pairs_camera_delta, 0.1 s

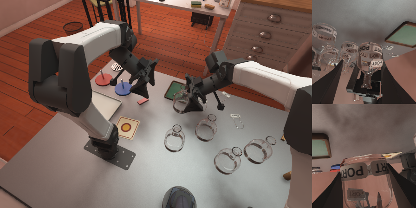R 123 -2 680, -79 37 49, -1 79 -61, 73. L -27 -55 635, 70 58 41, 32 -78 55, 65. Camera 605, 0 -61 -79

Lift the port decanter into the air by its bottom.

R: position x=+11 y=-1 z=-4 rotation rx=+0.0 ry=-1.4 rz=-1.9 grip=-7 | L: position x=+16 y=-6 z=+3 rotation rx=-1.9 ry=+1.9 rz=+1.2
